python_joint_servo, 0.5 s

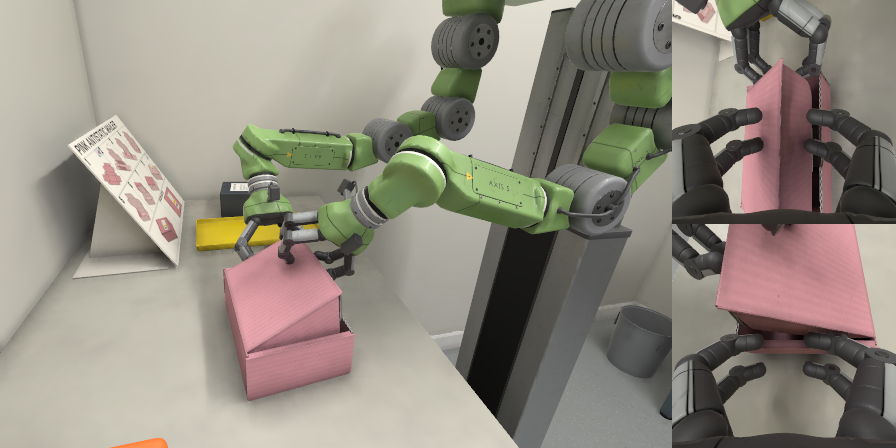R joints -8 4 55 36 77 -116 40, 532 22 61, -10 61 -78, 99 17 1, 38, tips 18 -27 128, 18 27 130, -18 28 130, -18 -28 130. L joints 1 -49 75 79 52 -85 21, 500 96 113, 54 -43 -72, -83 -12 -55, 43, tips 19 30 131, 18 -29 131, -18 -30 130, -18 31 131. Torso joints 758. Base. Camera 598 630 410, -26 -89 -39, -97 25 7
right.servo_j([-0.136, 0.075, 0.952, 0.621, 1.346, -2.022, 0.693])
right.gripper.move(0.038)
right.move_thumb(0.018, -0.027, 0.128)
right.move_index(0.018, 0.027, 0.130)
right.move_middle(-0.018, 0.028, 0.130)
right.move_ring(-0.018, -0.028, 0.130)
left.servo_j([0.023, -0.850, 1.313, 1.377, 0.913, -1.480, 0.372])
left.gripper.move(0.043)
left.move_thumb(0.019, 0.030, 0.131)
left.move_index(0.018, -0.029, 0.131)
left.move_middle(-0.018, -0.030, 0.130)
left.move_ring(-0.018, 0.031, 0.131)
torso.move(0.758)
base.move(0.000, 0.000, 0.000)

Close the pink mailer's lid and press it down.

right.servo_j([-0.136, 0.075, 0.941, 0.619, 1.336, -2.015, 0.684])
right.gripper.move(0.041)
right.move_thumb(0.018, -0.029, 0.130)
left.servo_j([0.032, -0.769, 1.384, 1.216, 0.991, -1.664, 0.521])
left.gripper.move(0.044)
left.move_thumb(0.019, 0.030, 0.130)
left.move_index(0.018, -0.030, 0.131)
left.move_middle(-0.018, -0.028, 0.130)
left.move_ring(-0.018, 0.027, 0.130)
